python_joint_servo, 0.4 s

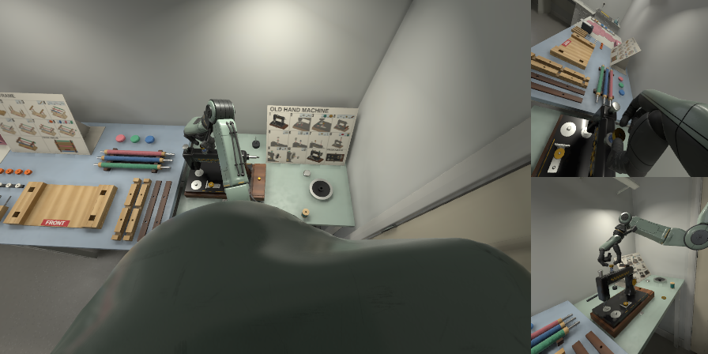R joints 8 23 95 28 -92 -43, 663 29 272, 1 -1 -100, 73 68 0, 14, tips 22 33 129, 23 80 130, 8 53 89, -14 48 80. Torso joints 821. Base. Camera 89 -23 982, 43 -17 -88, -36 -93 0
arm.servo_j([0.134, 0.394, 1.667, 0.480, -1.606, -0.756])
arm.gripper.move(0.014)
arm.move_thumb(0.022, 0.033, 0.129)
arm.move_index(0.023, 0.080, 0.130)
arm.move_middle(0.008, 0.053, 0.089)
arm.move_ring(-0.014, 0.048, 0.080)
torso.move(0.821)
base.move(0.000, 0.000, 0.000)

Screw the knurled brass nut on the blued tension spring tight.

arm.servo_j([0.158, 0.600, 1.320, 0.677, -1.869, -1.383])
arm.move_thumb(0.022, 0.032, 0.129)
arm.move_middle(0.008, 0.053, 0.090)
arm.move_ring(-0.014, 0.049, 0.079)
